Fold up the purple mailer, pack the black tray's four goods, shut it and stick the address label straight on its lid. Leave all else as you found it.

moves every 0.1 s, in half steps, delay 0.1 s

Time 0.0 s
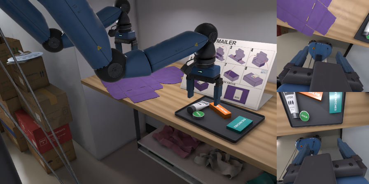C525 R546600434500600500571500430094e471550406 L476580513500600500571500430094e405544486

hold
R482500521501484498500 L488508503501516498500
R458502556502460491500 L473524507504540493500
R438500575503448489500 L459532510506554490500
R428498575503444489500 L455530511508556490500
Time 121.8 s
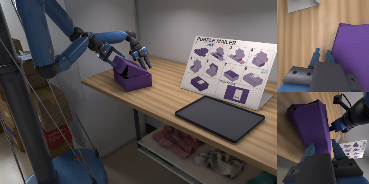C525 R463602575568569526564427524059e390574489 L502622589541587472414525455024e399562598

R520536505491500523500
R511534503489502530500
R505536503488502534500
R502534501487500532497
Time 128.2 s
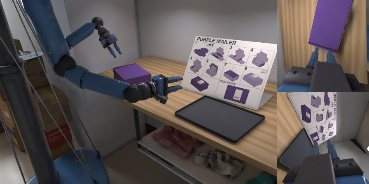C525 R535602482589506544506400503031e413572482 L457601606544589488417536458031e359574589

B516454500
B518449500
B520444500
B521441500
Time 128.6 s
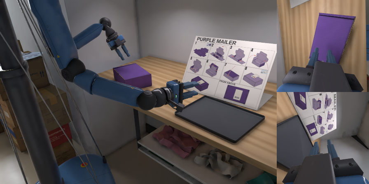C525 R551603462589506544506400503031e431572460 L473601586544589489417536458031e377574567

B522438499
B522436499
B523436500
B522437500
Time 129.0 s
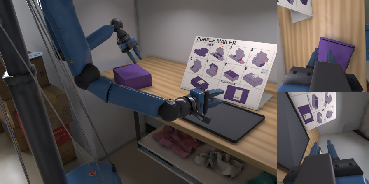C525 R568603442590507544506400503031e445572443 L490601566544589489417536458031e392574550

B521440499
B520443499
B519447500
B517451500
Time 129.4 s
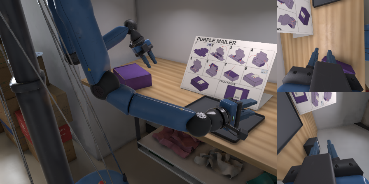C525 R587603419590507544506400502031e464572421 L509601544544589489416536458031e411574528

B515458500
B513465500
B510472500
B507480499
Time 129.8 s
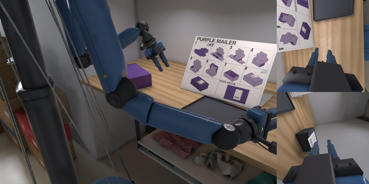C525 R600603403590507544506400502031e477572405 L522601528544589489416536458031e424574513

B504488500
hold
hold
R501524506 B500500500
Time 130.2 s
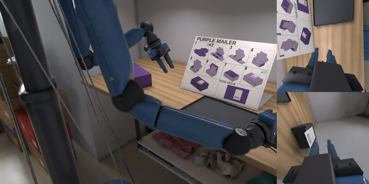C525 R604603399590507544506400502031e481572400 L526601523544589489416536458031e428574508

R506554507
R511566503
R515564503
R518546508
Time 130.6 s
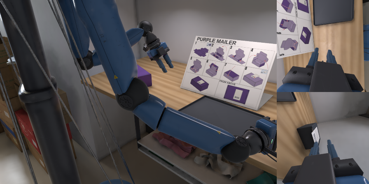C525 R605614400590506544506400502031e489570397 L526601523544589489416536458031e428574508

R522526513
R525512517
R524504515
R526500512
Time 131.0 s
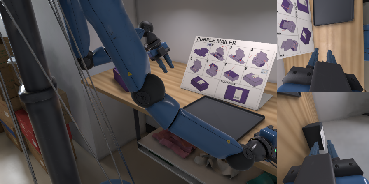C525 R610620402590506544506400502031e497567396 L526601523544589489416536458031e428574508

R525500510
R516502506
hold
hold
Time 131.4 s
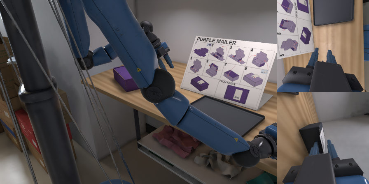C525 R615620405590506544506400503031e503564395 L526601523544589489416536458031e428574508

hold
hold
R500500500500500500469
hold
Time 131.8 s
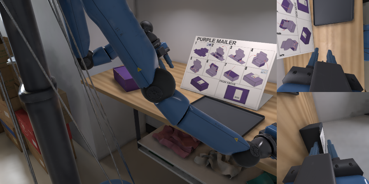C525 R615620405590506544506400503031e503564395 L526601523544589489416536458031e428574508

hold
R500498500
hold
hold
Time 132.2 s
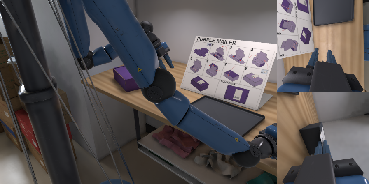C525 R615620405590506544506400503001e504564395 L526601523544589489416536458031e428574508

hold
hold
hold
R498486499
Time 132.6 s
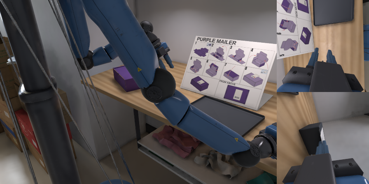C525 R615620405590506544506400503000e503564396 L526601523544589489416536458031e428574508

R498470499
R493460498
R491454496
R488444495500500500500
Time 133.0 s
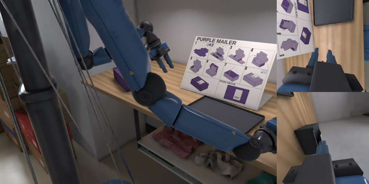C525 R614613405589507544506400503000e497567397 L526601523544589489416536458031e428574508

R482442500 L504500499500502500500
R456470538499502502500 L519498495499510504500
R428502575497502503500 L537496491497520511500
R411510590497504503500 L545494491497524513500
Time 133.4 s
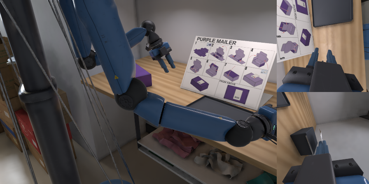C525 R604605412590509543508400504000e478573403 L530601522539591485412532465031e435573510

R406502589499504502500 L541494492497522511500
R400492580499504502500 L523494494498514507500
R396484571499504502500 L505496497
R391474561499506502500
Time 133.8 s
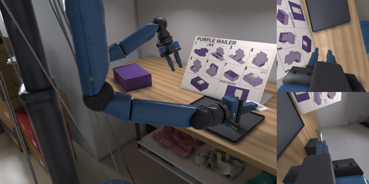C525 R582604430591513539511401506000e452573406 L536600521532592479407526474031e445572512

R391466553499508502500
R402464544500508502500
R417468539500508502500
R436474534500508500500
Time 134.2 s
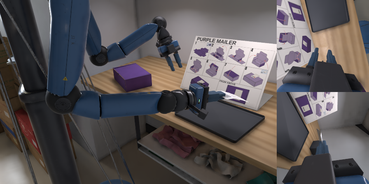C525 R562597439593515533513401506000e436569399 L536600521532592479407527474031e445572512

R455482534501508498500
R471496548503510495500 L502500500
R483510566502512493500
R493526590502512491500
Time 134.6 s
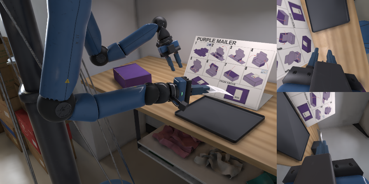C525 R553595449596512526512401504000e436566384 L536600521532592479407527474031e445572512

R496534610502510491500
R492528621502506491500
R489520614502504491500
R490512570
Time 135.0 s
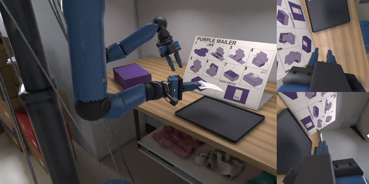C525 R551601473598505520505400501000e457572392 L536600521532592479407526474031e445572512

R495504522
R500500498500500500500
hold
R501500498500500502500
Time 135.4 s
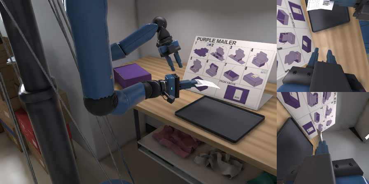C525 R550602479598503519503400501000e462573399 L536600521532592479407527474031e445572512

hold
hold
hold
hold
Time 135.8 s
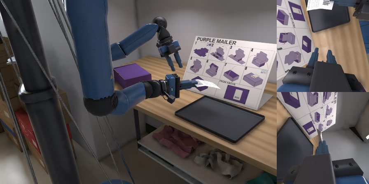C525 R550603479598504519504400501000e461573399 L536600521532592479407527474031e445572512

B499501500
B498504501
B495509503
B493515504
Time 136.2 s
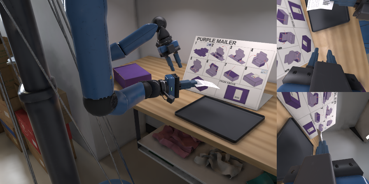C525 R549603480598504520504400500000e460573401 L535600522532593480407526474031e443572514

B490520505
B488524507
B485528509
B484532509
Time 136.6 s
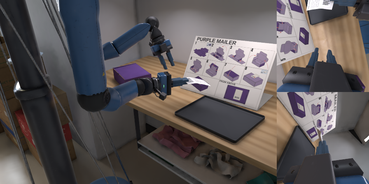C525 R541603490598504521504400501000e455573407 L526600531532592480408526472031e436572519

B482535510
B481537511
B479540511
B478543512
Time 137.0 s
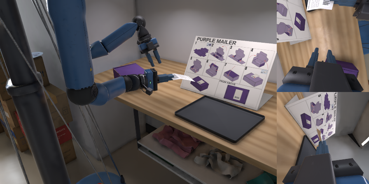C525 R526603505597504524504400501000e443573419 L510600546533592481409526469031e421572531

B477544513
B477545513
B477545513
B477545513
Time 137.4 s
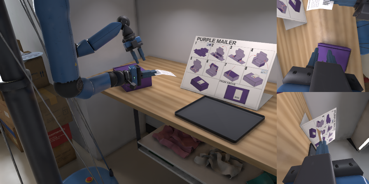C525 R504602527596504529504400501000e424573438 L486600567534592483410527465031e396572549

B477544512
B478543512
B479540512
B480538511
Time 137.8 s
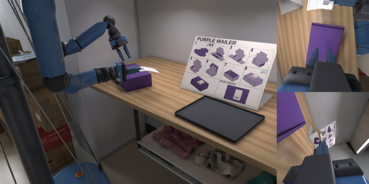C525 R488602542595504532504400501000e412573449 L468600582535592484411527462031e381572559

B482536510
B483533510
B485529509
B488524507
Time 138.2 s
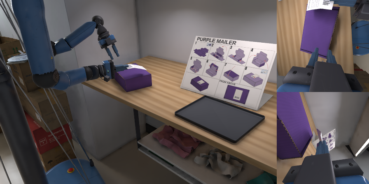C525 R471602555594504535504400501000e399573461 L451600595535592485413527459031e364572570

B490520505
B492516504
B494511503
B497506502
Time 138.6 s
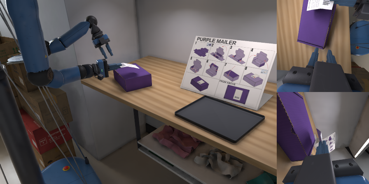C525 R463602562593504536503400501000e391573468 L442600601535592485413527458031e354572576

R501500498
hold
hold
hold
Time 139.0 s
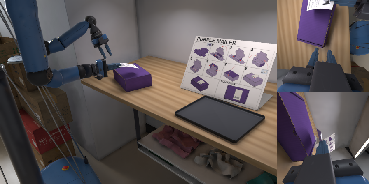C525 R462602563593504537504400501000e389573469 L441600602535592485413527458031e352572577

hold
hold
R501500531 L530500522
R504500559 L564500544
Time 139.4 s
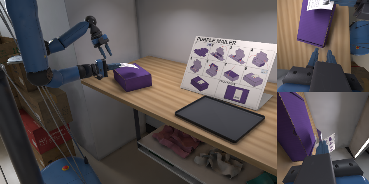C525 R462602565593504537503400501000e390574471 L443600604535592486413527458031e355571578

R507500570500498500500 L579500553
R508502566 L577500553500498500500
R504500540 L574498552
L567496546
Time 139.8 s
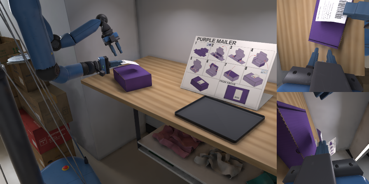C525 R464603579593503537503400501000e393573483 L461601616535592485413526457031e371565587

R495498497 L539496525
R497498497
hold
hold
